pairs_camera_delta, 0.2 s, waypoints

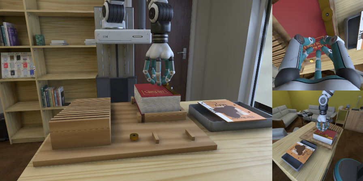R 92 -38 711, 1 96 28, 40 25 -88, 29, tips 0 -25 146, 22 -7 145, 11 16 144, -11 19 146, -23 -5 145. Base. Camera 303, -1 -96 -26

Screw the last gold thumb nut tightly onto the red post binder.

position x=-27 y=+17 z=-53 rotation rx=-0.7 ry=-9.6 rz=-2.8 grip=+7 thumb thumb_x=+0 thumb_y=+0 thumb_z=+0 index index_x=+2 index_y=+0 index_z=+1 middle middle_x=+3 middle_y=+5 middle_z=+2 ring ring_x=-4 ring_y=+2 ring_z=+0 little little_x=-2 little_y=-3 little_z=+1 | base forward=+0 left=+0 turn_left=+0.0
